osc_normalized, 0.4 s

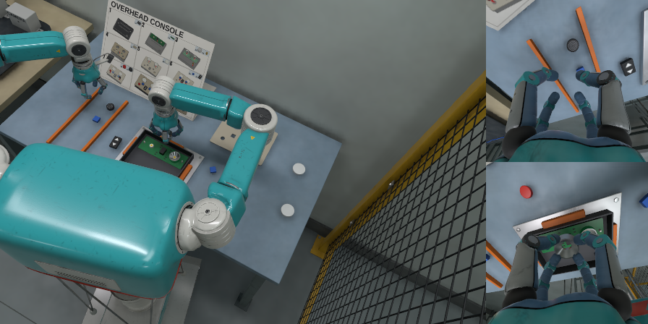R 392 -40 97, 0 1 -100, -97 -24 0, 32, tips 0 -23 123, 22 0 122, 0 22 123, -23 0 122. L 484 255 108, -1 1 -100, 6 -100 -1, 40, tips 0 27 123, 26 0 123, 0 -27 123, -26 0 123. Base. Camera -267 -319 1166, 50 1 -86, 21 -97 12

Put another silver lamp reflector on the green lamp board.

[-0.078, 0.311, -0.228, -0.003, 0.001, 0.267, 0.74, 0.000, 0.000, 0.000, 0.000, 0.000, -0.006, 0.000, 0.000, 0.000, 0.000, 0.000, 0.000, 0.000, 0.000, 0.000, 0.000, 0.000, 0.000, 0.37, 0.000, 0.000, 0.000, 0.000, 0.000, 0.000, 0.000, 0.000, 0.000, 0.000, 0.000, 0.000, 0.000, 0.000, 0.000]
